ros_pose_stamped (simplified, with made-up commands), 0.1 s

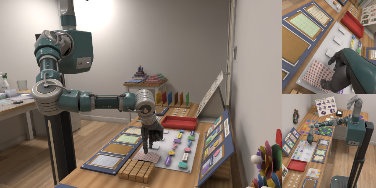R 522 -206 36, -1 -17 -99, 5 98 -17, 30, tips 15 16 124, 15 78 126, 6 44 74, -10 40 66, -21 39 60. Base. Camera 740 -919 420, -31 93 -21, 95 31 -4
pose: {position: {x: 0.5219, y: -0.2056, z: 0.0358}, orientation: {x: -0.024, y: -0.996, z: 0.084, w: 0.004}}
gripper: {position: 0.0300}
thumb: {thumb_x: 0.0149, thumb_y: 0.0158, thumb_z: 0.1243}
index: {index_x: 0.0154, index_y: 0.0780, index_z: 0.1255}
middle: {middle_x: 0.0063, middle_y: 0.0437, middle_z: 0.0738}
ring: {ring_x: -0.0100, ring_y: 0.0399, ring_z: 0.0658}
little: {little_x: -0.0214, little_y: 0.0389, little_z: 0.0596}
base: {forward: 0.0000, left: 0.0000, turn_left: 0.000}

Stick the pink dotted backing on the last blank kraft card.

pose: {position: {x: 0.5219, y: -0.2054, z: 0.0326}, orientation: {x: -0.024, y: -0.996, z: 0.086, w: 0.003}}
gripper: {position: 0.0302}
thumb: {thumb_x: 0.0153, thumb_y: 0.0153, thumb_z: 0.1248}
index: {index_x: 0.0155, index_y: 0.0782, index_z: 0.1255}
middle: {middle_x: 0.0063, middle_y: 0.0436, middle_z: 0.0739}
ring: {ring_x: -0.0100, ring_y: 0.0398, ring_z: 0.0658}
little: {little_x: -0.0212, little_y: 0.0390, little_z: 0.0597}
